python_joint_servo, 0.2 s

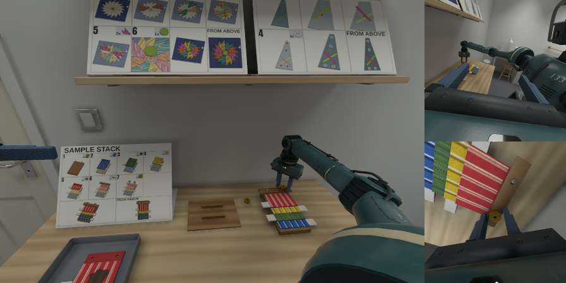R joints 45 67 -31 54 68 -94 -123, 420 -642 66, -1 1 -100, 99 17 -1, 35. L joints 57 23 -18 96 -52 88 -37, 397 61 414, -39 -92 -7, -92 39 3, 110. Torso joints 410. Base. Camera 106 -52 534, 76 -51 -39, -56 -83 0
right.servo_j([0.777, 1.175, -0.536, 0.939, 1.190, -1.637, -2.140])
right.gripper.move(0.035)
left.servo_j([0.990, 0.396, -0.316, 1.681, -0.901, 1.533, -0.640])
left.gripper.move(0.110)
torso.move(0.410)
base.move(0.000, 0.000, 0.000)

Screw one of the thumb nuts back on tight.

right.servo_j([0.777, 1.176, -0.537, 0.941, 1.188, -1.637, -2.141])
